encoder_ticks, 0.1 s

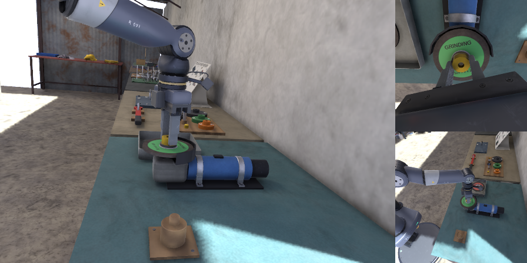R joints -37 49 54 0 76 11, 523 351 116, 1 0 -100, 45 -89 0, 34. Torso joints 491. Camera 532 -298 320, 9 96 -27, 99 -6 10
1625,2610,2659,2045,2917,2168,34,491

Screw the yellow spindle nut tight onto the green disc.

1626,2609,2659,2048,2917,2468,1,491
